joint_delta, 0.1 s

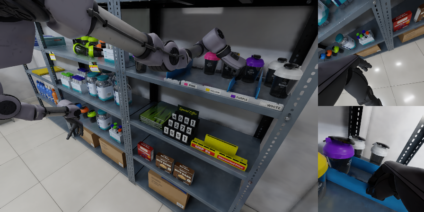R joints 56 20 38 -31 -75 96, 663 -604 1304, 32 -15 -93, -20 -98 9, 0, tips 15 41 124, 21 54 126, 5 54 125, -12 43 56, -28 40 51. L joints 0 -3 63 -11 -56 14, 330 263 858, -50 0 -87, -85 -18 49, 96, tips 15 12 123, 26 -105 124, 5 -106 125, -16 -106 122, -40 -102 103. Torso joints 762. Base. Camera -137 -516 1529, 80 32 -50, 39 -92 3

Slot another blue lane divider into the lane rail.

R486501517504504507500t506533483i498478489m500484491r500500500l500500500 B500500500
